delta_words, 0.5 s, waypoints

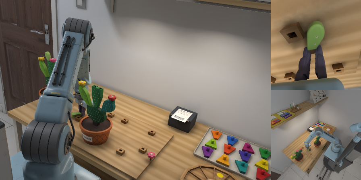R -218 647 1060, -1 100 1, -79 -1 62, 11. Camera 1439, 4 42 91, 99 -10 0

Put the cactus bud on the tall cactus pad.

R left 18 down 1 away 16 tipaway 0 close 11
